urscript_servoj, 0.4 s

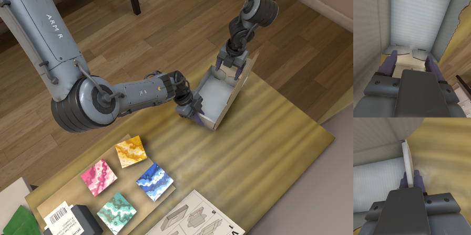R joints 48 27 -121 88 4 -59 115, 400 -116 24, 58 0 -81, -1 -100 -1, 14. L joints 55 24 -97 83 -62 -27 53, 393 102 78, -1 -4 -100, -100 0 1, 74. Torso joints 786. Base. Camera 525 -438 814, -25 33 -91, 84 53 -4
servoj([0.8444, 0.4678, -2.1128, 1.5386, 0.0660, -1.0213, 2.0062]) # right
rq_move(217) # right
servoj([0.9580, 0.4235, -1.6897, 1.4490, -1.0830, -0.4655, 0.9275]) # left
rq_move(55) # left
set_torso([0.786])
set_base([0.000, 0.000, 0.0000])

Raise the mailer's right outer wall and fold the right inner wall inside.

servoj([0.8498, 0.4512, -2.1500, 1.5243, 0.1234, -1.0356, 1.9900]) # right
rq_move(244) # right
servoj([0.9458, 0.5730, -1.6129, 1.6115, -1.0878, -0.4589, 1.0672]) # left
rq_move(145) # left
set_torso([0.784])
